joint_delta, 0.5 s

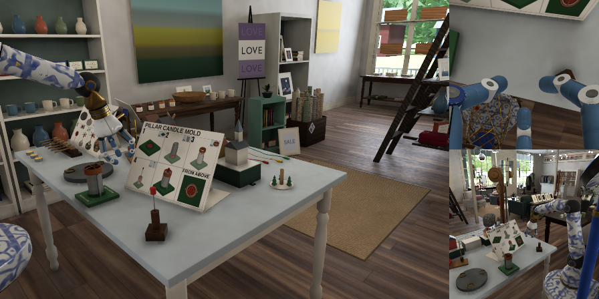R joints -3 7 -12 106 2 51 95, 517 -60 237, 29 -4 -95, -24 -97 -3, 41, tips 0 -30 146, 24 14 146, -24 14 145. Torso joints 495. Base. Camera 25 -1015 586, 68 66 -31, 69 -72 -1

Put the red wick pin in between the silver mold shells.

R602547423407541539475504t500499501i502501501m498502501 B500500500
